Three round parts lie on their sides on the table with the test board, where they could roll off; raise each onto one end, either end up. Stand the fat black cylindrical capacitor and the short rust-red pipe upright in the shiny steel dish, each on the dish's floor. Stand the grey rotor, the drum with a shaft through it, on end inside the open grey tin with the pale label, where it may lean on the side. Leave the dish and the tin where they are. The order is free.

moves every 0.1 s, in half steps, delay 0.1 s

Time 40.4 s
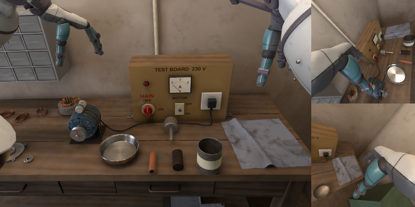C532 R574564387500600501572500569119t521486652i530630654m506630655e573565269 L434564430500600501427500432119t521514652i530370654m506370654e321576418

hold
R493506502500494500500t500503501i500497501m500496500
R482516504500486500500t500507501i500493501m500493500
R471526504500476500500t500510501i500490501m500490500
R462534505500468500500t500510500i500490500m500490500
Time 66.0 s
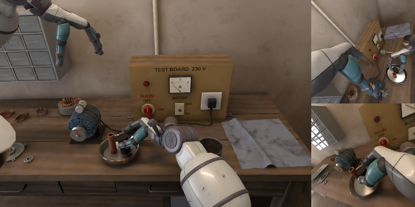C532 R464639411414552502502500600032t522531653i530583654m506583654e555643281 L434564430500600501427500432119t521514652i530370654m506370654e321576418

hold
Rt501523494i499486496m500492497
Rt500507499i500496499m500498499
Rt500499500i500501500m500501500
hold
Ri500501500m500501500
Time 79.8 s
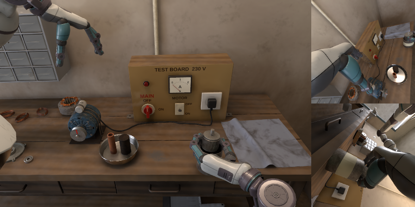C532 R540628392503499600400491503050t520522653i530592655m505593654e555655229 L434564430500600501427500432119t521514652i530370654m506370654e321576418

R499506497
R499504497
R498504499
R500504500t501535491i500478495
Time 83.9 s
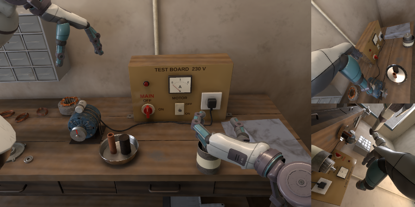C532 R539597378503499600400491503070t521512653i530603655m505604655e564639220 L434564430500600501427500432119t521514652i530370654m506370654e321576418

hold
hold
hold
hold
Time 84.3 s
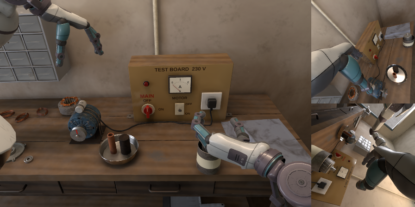C532 R539597378503499600400491503070t521512653i530603655m505604655e564639220 L434564430500600501427500432119t521514652i530370654m506370654e321576418

done
